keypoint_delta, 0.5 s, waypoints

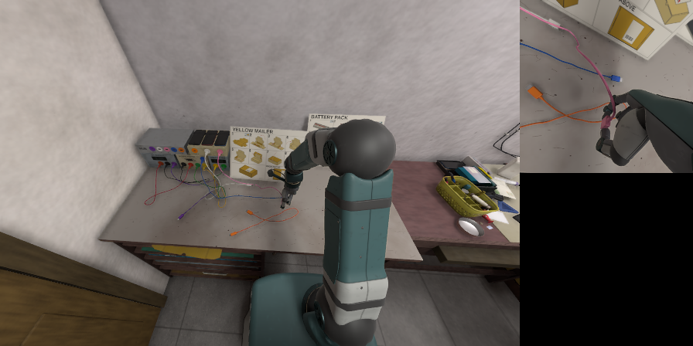R 103 673 402, -28 73 -63, 40 68 61, 2, tips 16 36 106, 25 60 107, 6 45 63. Base. Camera 757, 0 74 68, 100 0 0

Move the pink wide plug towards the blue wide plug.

R508493493582559563563541568t505515491i496486491m500500500 B500500500
